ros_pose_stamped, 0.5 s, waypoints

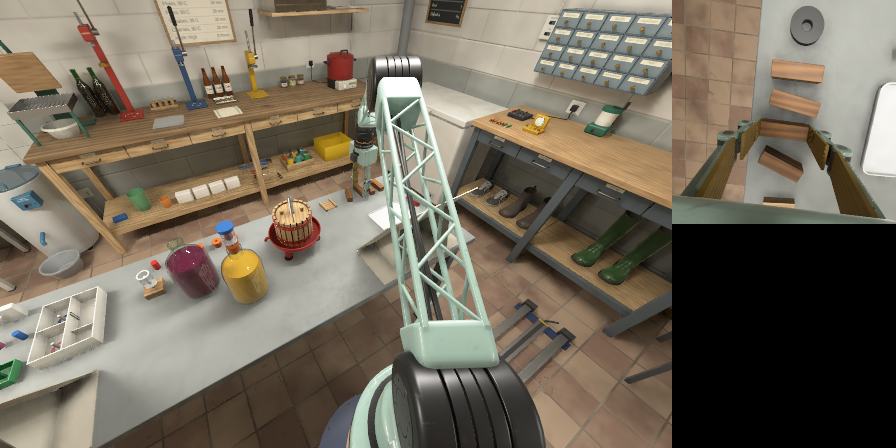R 919 -485 814, 0 0 -100, -100 0 0, 87. Camera 51 169 1588, 62 -36 -70, -50 -86 0
pose: {position: {x: 0.9188, y: -0.4848, z: 0.8137}, orientation: {x: -0.706, y: 0.708, z: -0.002, w: 0.001}}
gripper: {position: 0.0866}

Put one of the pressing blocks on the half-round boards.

pose: {position: {x: 0.9097, y: -0.4557, z: 0.8987}, orientation: {x: -0.769, y: 0.640, z: -0.001, w: 0.002}}
gripper: {position: 0.0717}
